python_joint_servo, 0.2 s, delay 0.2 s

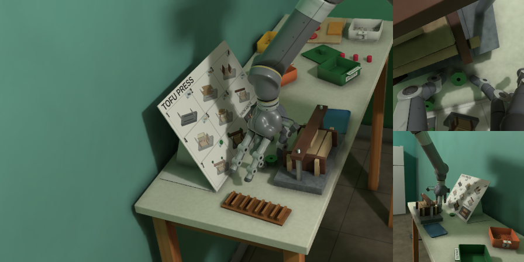R joints 4 44 12 103 -25 40 -68, 604 46 27, 0 0 -100, 28 96 0, 52, tips 0 -39 176, 30 124 157, 0 36 178, -30 125 157. Torso joints 852. Base. Camera -20 1197 1015, 51 -66 -55, -83 -54 -12
arm.servo_j([0.077, 0.776, 0.205, 1.791, -0.435, 0.700, -1.185])
arm.gripper.move(0.052)
arm.move_thumb(0.000, -0.039, 0.176)
arm.move_index(0.030, 0.124, 0.157)
arm.move_middle(0.000, 0.036, 0.178)
arm.move_ring(-0.030, 0.125, 0.157)
torso.move(0.852)
base.move(0.000, 0.000, 0.000)

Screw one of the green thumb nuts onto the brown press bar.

arm.servo_j([0.077, 0.779, 0.205, 1.791, -0.435, 0.696, -1.183])
arm.gripper.move(0.045)
arm.move_thumb(0.000, -0.034, 0.176)
arm.move_middle(0.000, 0.031, 0.178)
